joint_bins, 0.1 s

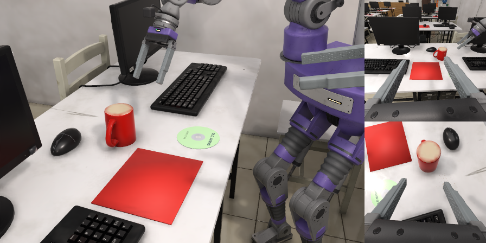R joints 6 18 126 24 55 144, 538 -163 150, 50 26 -83, 38 -92 -6, 80. L joints 41 18 127 82 88 90, 458 306 307, 65 -72 -24, -72 -68 10, 80. Torso joints 276. Camera 866 647 487, -41 -77 -48, -88 47 0

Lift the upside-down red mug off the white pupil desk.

121 138 122 112 130 144 255 128 128 128 128 128 128 255 128
